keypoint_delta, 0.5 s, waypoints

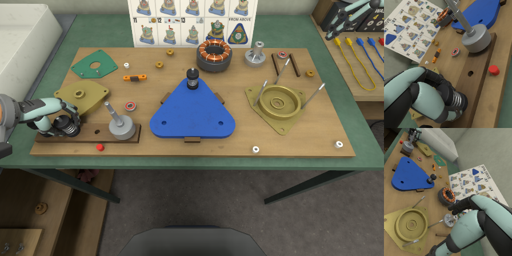R 303 214 296, 0 100 0, -81 0 58, 81, tips 13 -10 103, 18 89 104, 3 90 105. L -299 385 221, -1 100 0, -51 0 -86, 24, tips 13 -20 104, 20 -56 105, 6 -56 105. Base. Head 0 46. Camera 1240, 0 87 49, 100 0 0

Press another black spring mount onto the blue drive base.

R500500500t500500500i500500500m500500500 L500500500509500516491500485t502482495i499508497m500508497 B500500500
